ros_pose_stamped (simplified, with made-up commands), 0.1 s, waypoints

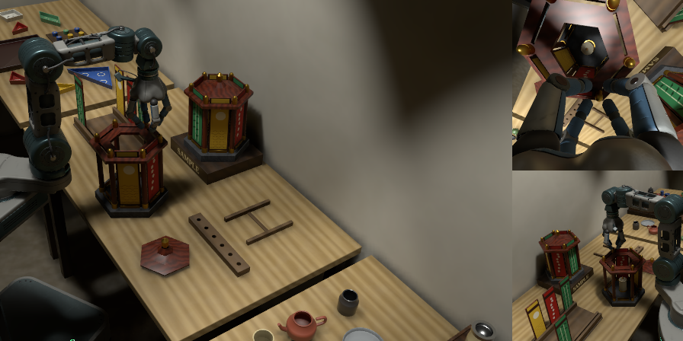R 372 -334 293, 0 0 -100, 79 -61 0, 32, tips 0 -25 157, 25 0 157, 0 25 157, -25 0 158. Base. Camera -892 -1195 1269, 74 29 -60, 42 -90 8
pose: {position: {x: 0.3720, y: -0.3337, z: 0.2929}, orientation: {x: -0.897, y: -0.442, z: 0.002, w: 0.002}}
gripper: {position: 0.0315}
thumb: {thumb_x: 0.0000, thumb_y: -0.0253, thumb_z: 0.1574}
index: {index_x: 0.0253, index_y: 0.0000, index_z: 0.1572}
middle: {middle_x: 0.0000, middle_y: 0.0252, middle_z: 0.1573}
ring: {ring_x: -0.0253, ring_y: 0.0000, ring_z: 0.1577}
base: {forward: 0.0000, left: 0.0000, turn_left: 0.000}

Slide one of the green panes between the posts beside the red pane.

pose: {position: {x: 0.4246, y: -0.2906, z: 0.2925}, orientation: {x: -0.842, y: -0.540, z: 0.001, w: 0.000}}
gripper: {position: 0.0314}
thumb: {thumb_x: 0.0000, thumb_y: -0.0254, thumb_z: 0.1574}
index: {index_x: 0.0255, index_y: 0.0000, index_z: 0.1571}
middle: {middle_x: 0.0000, middle_y: 0.0254, middle_z: 0.1573}
ring: {ring_x: -0.0259, ring_y: 0.0000, ring_z: 0.1576}
base: {forward: 0.0010, left: 0.0000, turn_left: 0.000}
